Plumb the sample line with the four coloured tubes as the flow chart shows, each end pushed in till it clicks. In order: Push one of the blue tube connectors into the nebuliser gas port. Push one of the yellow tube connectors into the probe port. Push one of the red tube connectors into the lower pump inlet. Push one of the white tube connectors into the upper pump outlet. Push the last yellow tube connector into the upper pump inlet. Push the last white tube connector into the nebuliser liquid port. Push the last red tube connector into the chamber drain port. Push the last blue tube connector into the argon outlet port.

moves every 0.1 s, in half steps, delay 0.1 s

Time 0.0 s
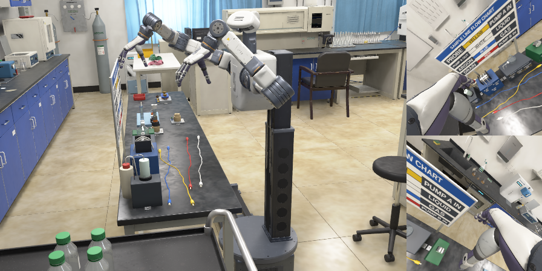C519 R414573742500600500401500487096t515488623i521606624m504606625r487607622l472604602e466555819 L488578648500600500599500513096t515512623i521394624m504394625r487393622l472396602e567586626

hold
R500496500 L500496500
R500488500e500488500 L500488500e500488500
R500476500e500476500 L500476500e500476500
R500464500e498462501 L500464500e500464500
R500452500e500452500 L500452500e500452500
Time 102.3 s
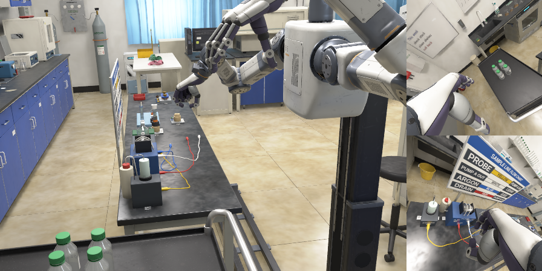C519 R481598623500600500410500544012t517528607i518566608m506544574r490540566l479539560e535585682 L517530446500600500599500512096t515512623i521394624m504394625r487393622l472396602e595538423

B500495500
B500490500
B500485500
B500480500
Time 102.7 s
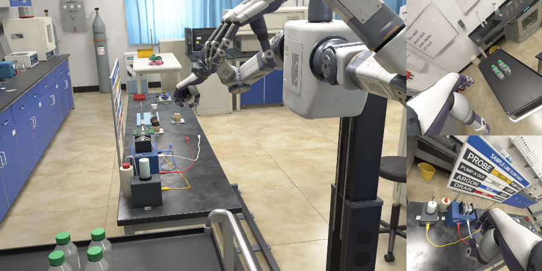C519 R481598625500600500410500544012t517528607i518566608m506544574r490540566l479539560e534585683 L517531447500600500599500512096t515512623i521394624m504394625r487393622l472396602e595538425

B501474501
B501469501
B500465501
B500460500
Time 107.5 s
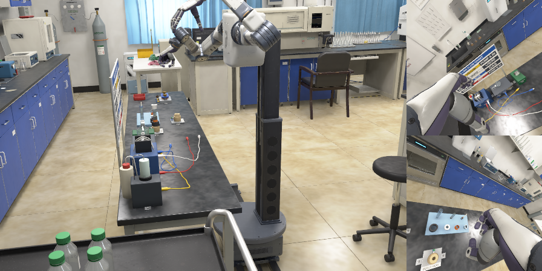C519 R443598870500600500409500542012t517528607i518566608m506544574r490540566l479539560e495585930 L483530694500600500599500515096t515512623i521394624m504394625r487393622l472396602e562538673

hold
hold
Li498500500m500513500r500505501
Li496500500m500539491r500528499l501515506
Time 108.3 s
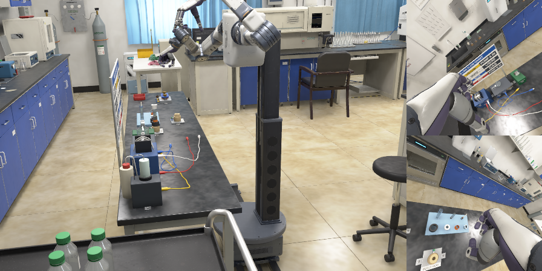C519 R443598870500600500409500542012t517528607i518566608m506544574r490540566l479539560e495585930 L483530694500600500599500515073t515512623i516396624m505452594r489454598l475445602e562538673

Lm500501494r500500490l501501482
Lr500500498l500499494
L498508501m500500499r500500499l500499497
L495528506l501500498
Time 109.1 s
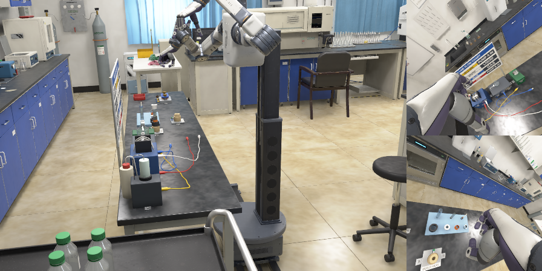C519 R443598871500600500409500542012t517528607i518566608m506544574r490540566l479539560e495585930 L481539696501600501599499515072t515512623i515394624m506457574r490460566l479461560e562544673

L480624527504500499500
L479630528506500498500
L479632528e523568518
L479636528504500499500e527558520
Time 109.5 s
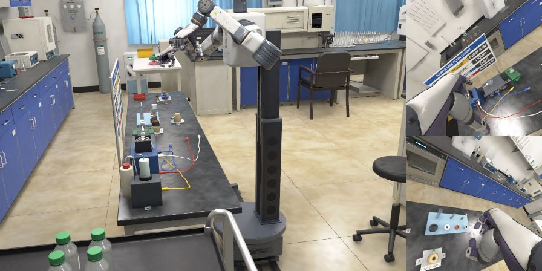C519 R443598871500600500409500542012t517528607i518566608m506544574r490540566l479539560e495585930 L477564701502600505599498515072t515512623i515394624m506457574r490460566l479461560e565562675

L481634529504500499500
L481634529506498498500
L480634530506498498500
L479634528504500499500
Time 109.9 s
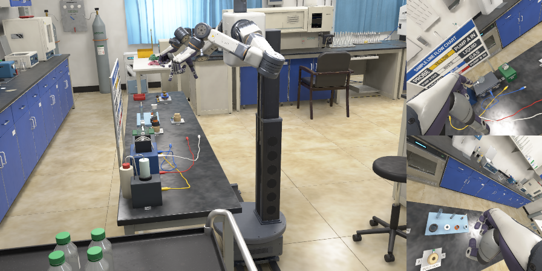C519 R443598871500600500409500542012t517528607i518566608m506544574r490540566l479539560e495585930 L474587706503600507599496515072t515512623i515394624m506457574r490460566l479461560e569569678

L479634528504500499500
L479634528504500499500
L479634528504500499500
L479636528504500499500
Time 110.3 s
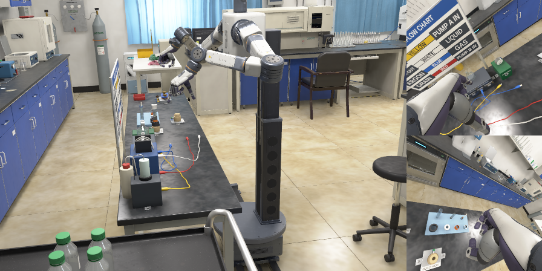C519 R443598871500600500409500542012t517528607i518566608m506544574r490540566l479539560e495585930 L470612712504599510599494515072t515512623i515394624m506457574r490460566l479461560e569573680

L479636528504498499500
L479634528506498501500
L477632530504500499500
L479624528504500499500
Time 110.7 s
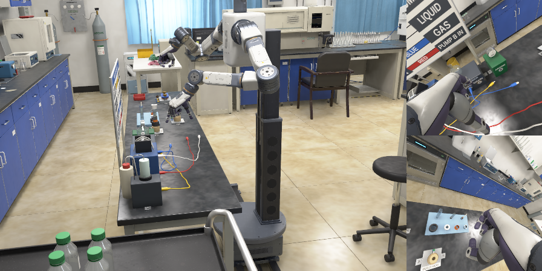C519 R443598871500600500409500542012t517528607i518566608m506544574r490540566l479539560e495585930 L466641718505599514599493515072t515512623i515394624m506457574r490460566l479461560e566591689

L479614528
L483598525
L484580522
L488560517500500500500
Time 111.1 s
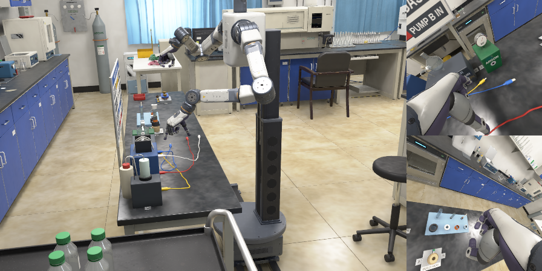C519 R443598871500600500409500542012t517528607i518566608m506544574r490540566l479539560e495585930 L462660723506599516599492515072t515512623i515394624m506457574r490460566l479461560e563600696

L491544512
L496526505
L498514501
L500504500
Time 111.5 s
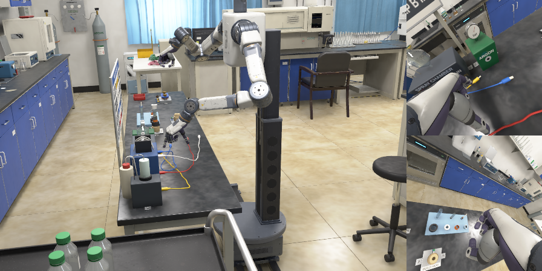C519 R443598871500600500409500542012t517528607i518566608m506544574r490540566l479539560e495585930 L461669725506599516599492515072t515512623i515394624m506457574r490460566l479461560e561605701

hold
hold
L500500500
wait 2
L501514502
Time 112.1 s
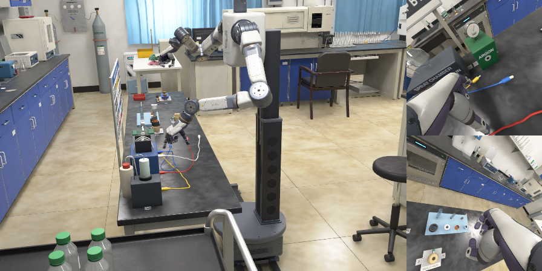C519 R443598871500600500409500542012t517528607i518566608m506544574r490540566l479539560e495585930 L461670725506599516599492515072t515512623i515394624m506457574r490460566l479461560e561605701

L504526502
L504534502
L503526500
L501516502
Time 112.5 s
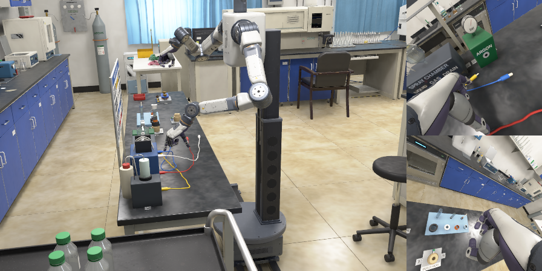C519 R443598871500600500409500542012t517528607i518566608m506544574r490540566l479539560e495585930 L461674726506599516599492515072t515512623i515394624m506457574r490460566l479461560e561607702

L500506500
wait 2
L500500500
hold
L500502500
L500506500501500502500
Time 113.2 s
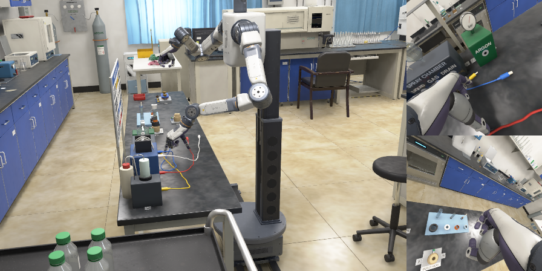C519 R443598871500600500409500542012t517528607i518566608m506544574r490540566l479539560e495585930 L461676726506599516599492515072t515512623i515394624m506457574r490460566l479461560e561607703

L500508500
L500510500
L500508500
L500508500
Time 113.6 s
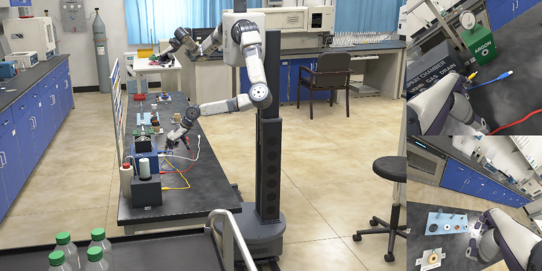C519 R443598871500600500409500542012t517528607i518566608m506544574r490540566l479539560e495585930 L461677726505599516599492515072t515512623i515394624m506457574r490460566l479461560e561608704

L500506500
hold
hold
L500500500
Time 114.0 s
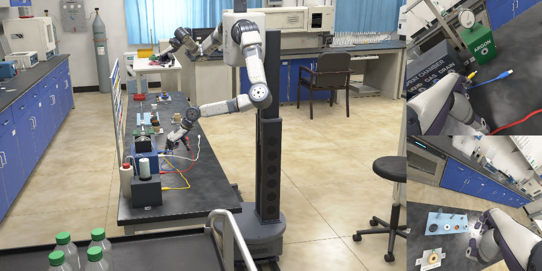C519 R443598871500600500409500542012t517528607i518566608m506544574r490540566l479539560e495585930 L461678726505599516599493515072t515512623i515394624m506457574r490460566l479461560e561608704

hold
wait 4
L513500500
L527500503499500498500
L541500505
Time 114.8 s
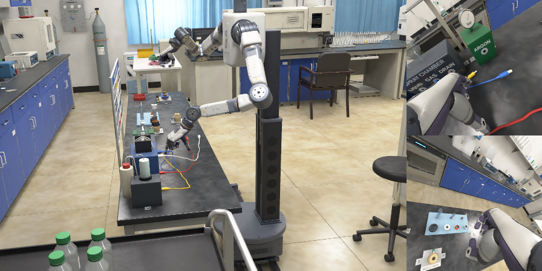C519 R443598871500600500409500542012t517528607i518566608m506544574r490540566l479539560e495585930 L462678726505599516599493515072t515512623i515394624m506457574r490460566l479461560e562608704

L546500508
L550500507
L552502509i500501500
L548502507
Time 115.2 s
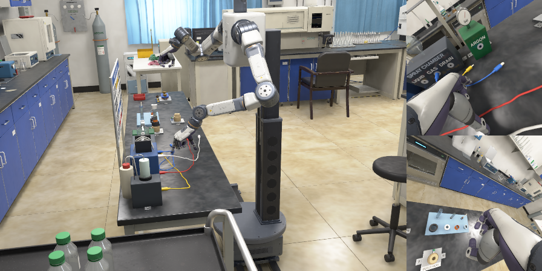C519 R443598871500600500409500542012t517528607i518566608m506544574r490540566l479539560e495585930 L471678727505599516599492515072t515512623i515394623m506457574r490460566l479461560e569606703

L540498507i500501500
L522482503i500502501
L502468499
L469464495i500501500
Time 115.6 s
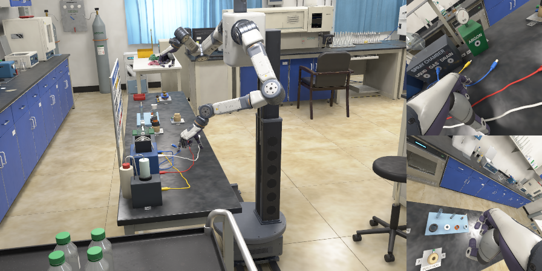C519 R443598871500600500409500542012t517528607i518566608m506544574r490540566l479539560e495585930 L478676728505599516599492515072t515512623i515394624m506457574r490460566l479461560e576603702

L443470490i500499500
L422484488
L413492487i500497499
L416500488
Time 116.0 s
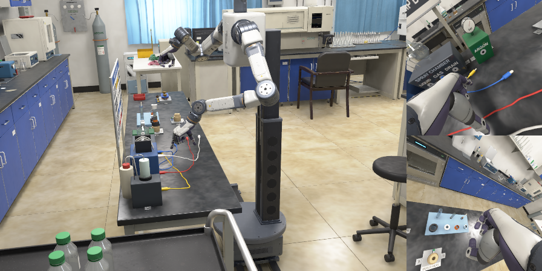C519 R443598871500600500409500542012t517528607i518566608m506544574r490540566l479539560e495585930 L467671726506599516599492515071t515512623i515396624m506457574r490460566l479461560e569604701

L427502489
L450512493
L469520495
L488526497
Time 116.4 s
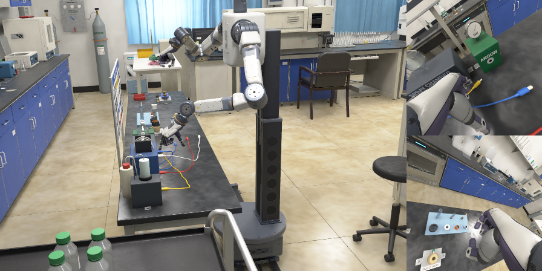C519 R443598871500600500409500542012t517528607i518566608m506544574r490540566l479539560e495585930 L455672725506599516599492515071t515512623i515395624m506457574r490460566l479461560e556607703

L496524498500498500500
L500520500
L501516502
L500510500
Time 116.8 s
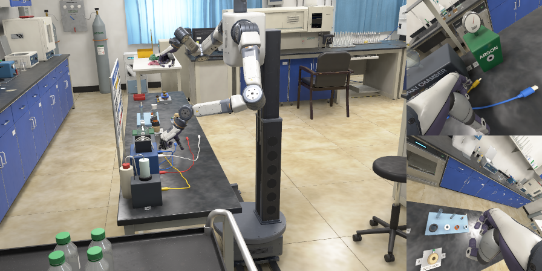C519 R443598871500600500409500542012t517528607i518566608m506544574r490540566l479539560e495585930 L453677724506599516598492516071t515512623i515395624m506457574r490460566l479461560e554609705

hold
hold
hold
hold
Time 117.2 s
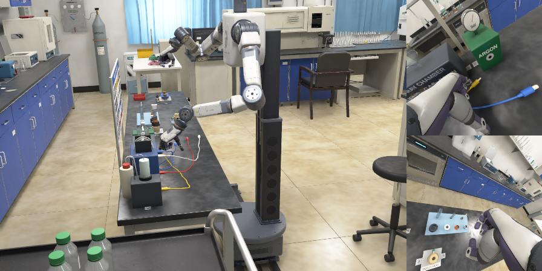C519 R443598871500600500409500542012t517528607i518566608m506544574r490540566l479539560e495585930 L453677724506599516598492516071t515512623i515395624m506457574r490460566l479461560e554609705

hold
L511500502t500489501i500511501
L525500504i500512501
L536500505t500488500i500513499
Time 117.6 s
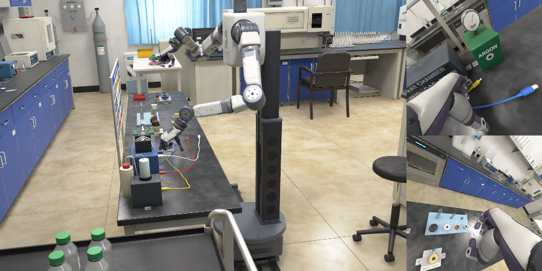C519 R443598871500600500409500542012t517528607i518566608m506544574r490540566l479539560e495585930 L454677724505599516598492516062t515506624i515401625m506457574r490460566l479461560e554609705

L538502507t500490496i500514489
L538500507t500488490i500515483
L532496506t501488484i501511486
L517486502t501490486i501510493
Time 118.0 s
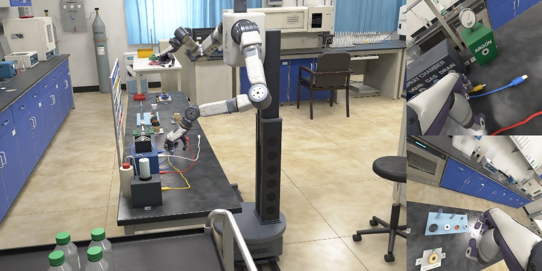C519 R443598871500600500409500542012t517528607i518566608m506544574r490540566l479539560e495585930 L461677726506599516598492516036t516490617i516421611m506457574r490460566l479461560e561608704

L502476499t501489492i502510499
L485476494507502502500t501490497i501505499
L479484488512502506500t501490499i501505500
L472492483515502506500t500495498i501507497m500500499r500500499l500500499
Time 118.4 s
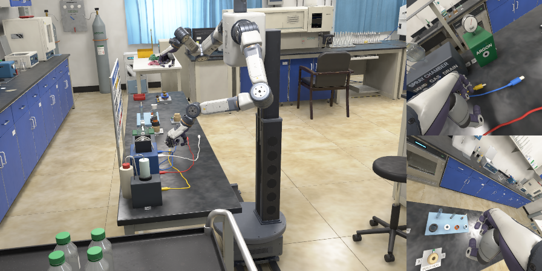C519 R443598871500600500409500542012t517528607i518566608m506544574r490540566l479539560e495585930 L461673725504598519599493515016t517475606i517431608m506457574r490460566l479461560e562606702

L474492482516502508500t500502500i500503500m501500500l499500500
L472494483516502508500t500501501m500500501l500500501
L475494483514502509500t500499501m500500501l500500501
L478504487514500509500t500492498i501508497m500500499l501500499
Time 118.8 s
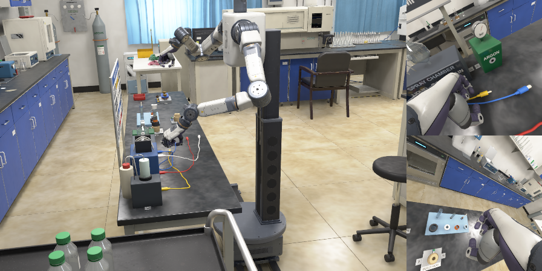C519 R443598871500600500409500542012t517528607i518566608m506544574r490540566l479539560e495585930 L456672722500596528599496513014t517475607i518434607m506457574r490460566l479461560e559604699

L483510488513500508500t501482492i503517491m500500497r500500497l501500497
L488514491509500506500t500500501i500498501m499500500r500500501l500500499
L496510495t500506503m500500501l500500501
L499508498i498489505m500500502
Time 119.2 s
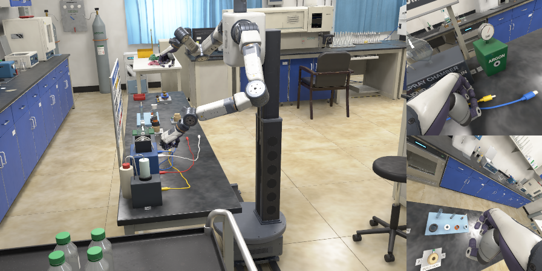C519 R443598871500600500409500542012t517528607i518566608m506544574r490540566l479539560e495585930 L453674721496594535599500513002t518466604i519441605m506457573r491460565l479461558e557603698

Lt500504501
hold
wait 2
L496510518500510500500t500498499i500502499r500500499
L493520535500520500500t500494498i501506498m500500498r500500498l500500498
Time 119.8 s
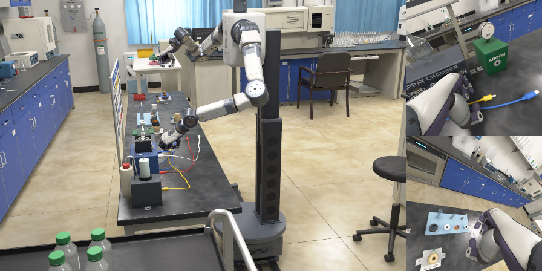C519 R443598871500600500409500542012t517528607i518566608m506544574r490540566l479539560e495585930 L453674721496594535599500513012t517472607i517434608m506457574r490460566l479461560e557603698

L491532539500522500500t500497499i500503499m500500499r500500499l500500499
L493536530500514500500t501494498i501506498m500500498r500500498l500499498
L496534515500506500500t500502501i500498501m500500501r500500501l500500501
L500526507
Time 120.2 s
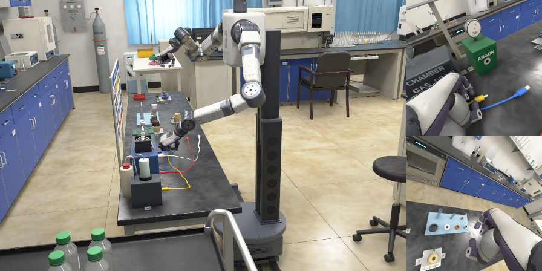C519 R443598871500600500409500542012t517528607i518566608m506544574r490540566l479539560e495585930 L452679726500594535600500501005t518467605i518439606m506457573r491460565l479461558e552605700

L500516500
hold
hold
Li499499501
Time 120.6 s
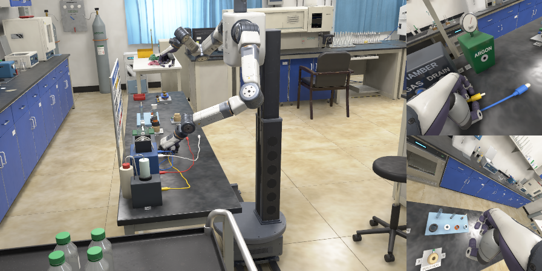C519 R443598871500600500409500542012t517528607i518566608m506544574r490540566l479539560e495585930 L452683727500594535600500501008t518470606i518436607m506457574r491460566l479461559e551606701

Lt499501501
Lt500496501i500504501
L503504500
Lt500496500i501505500
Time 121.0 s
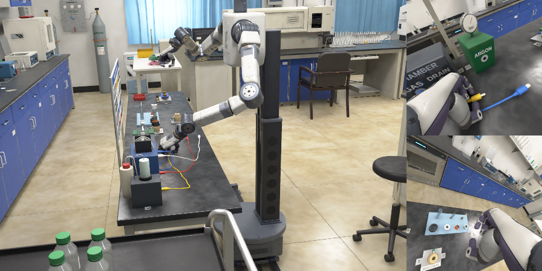C519 R443598871500600500409500542012t517528607i518566608m506544574r490540566l479539560e495585930 L451682727500594535600500501005t518468606i518439608m506457574r491460566l479461559e551606701

Lt500497500i501505500
Li500505500
Lt499499499i500503499
Lt500492496i501509495m500500498r499500498l500499498
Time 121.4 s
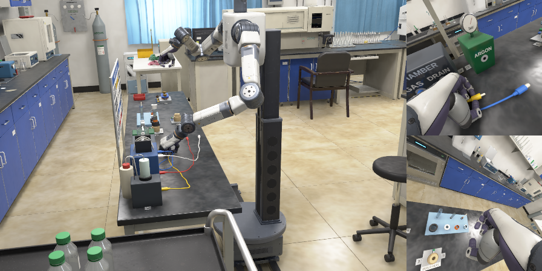C519 R443598871500600500409500542012t517528607i518566608m506544574r490540566l479539560e495585930 L452682727500594535600500501002t518467607i518442608m506457574r491460566l479461559e551606701

Lt501485492i503514491m500500497r500500497l501500497
Lt501484492i503515491m500500497r500500497l501499497
Lm500500497r500500497l501499498
L504494499t502485492m500500497r500500497l500500498
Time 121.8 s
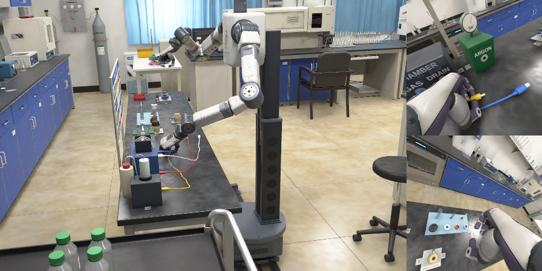C519 R443598871500600500409500542012t517528607i518566608m506544574r490540566l479539560e495585930 L452683727500594535600500501000t518465605i519444607m506457571r490460563l479460556e551606701

L512478496m500500497r500500497l500500498
L520456487500498500500t501486493i502514492m500500497r500500497l500500498
L530438480500490500500t501491496i501510495m500500497r500499497l500499498
L539426466500476500500t501494497i501508496m500500497l500499498
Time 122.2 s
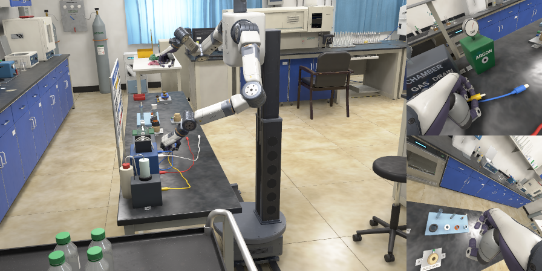C519 R443598871500600500409500542012t517528607i518566608m506544574r490540566l479539560e495585930 L454678726500594535600500501000t517465606i519443608m506457567r490460559l479460554e554604699

L547420450502460499500i501508496m500500497r500499498l500499498
L550424433502448499500t501491496i502509495m500499498
L548430420500444500500t501489495i502511494r499499499l500499499
L545440409500442500500t501488494i502512493m500498499
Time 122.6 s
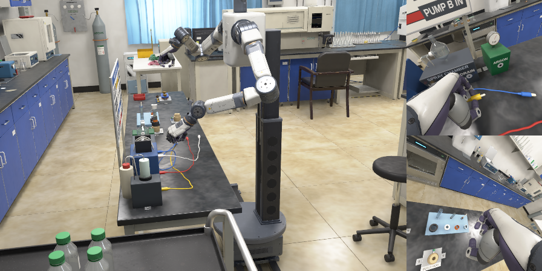C519 R443598871500600500409500541012t517528607i518566608m506544574r490540566l479539560e495585930 L463662714489594534595500532001t517465606i518443608m506456563r490459557l478458551e572597695

L542448402500442500500t502486493i503513492r499499499
L536458398500442500500t502485492i501515491r500498499
L529466391500440500500t504484491
L523476390500442500500i502515491
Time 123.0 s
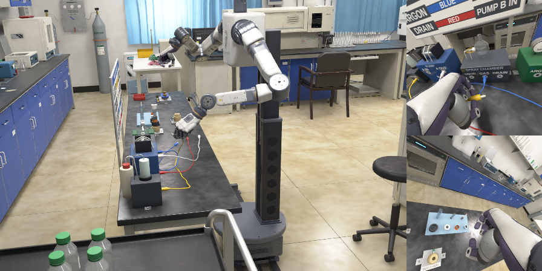C519 R443598871500600500409500542012t517528607i518566608m506544574r490540566l479539560e495585930 L470653695477593527576500565001t516465606i520444608m506454563r490457556l478458551e583598701

L518482387500442500500
L517486385500442500500
L515488386500442500500
L516490388499442498500
